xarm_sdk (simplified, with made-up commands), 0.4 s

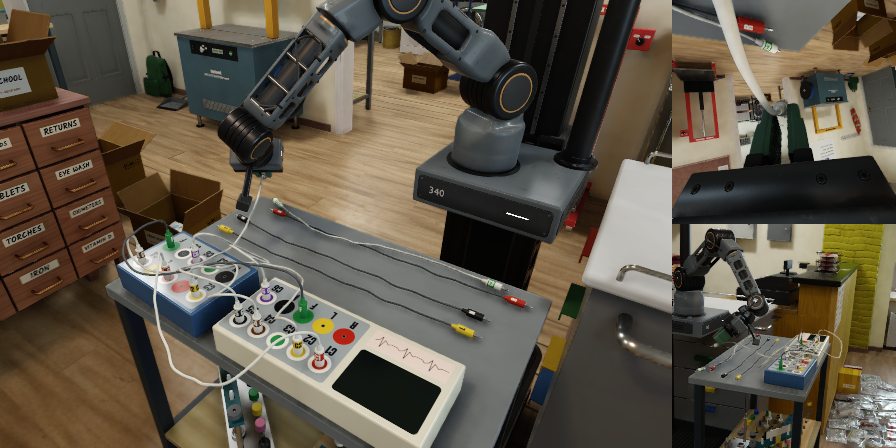R 388 -353 966, -61 -44 -66, 58 -81 0, 11. Base. Camera 1004 283 1372, -69 -50 -53, -59 81 1
arm.set_servo_cartesian([387.7, -353.0, 966.3, -180.0, 48.3, 35.7])
arm.set_gripper_position(98)
base.move(0.0, 0.0, 0.0)

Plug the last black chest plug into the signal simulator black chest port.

arm.set_servo_cartesian([434.9, -350.5, 1027.3, -180.0, 31.6, 33.8])
arm.set_gripper_position(74)
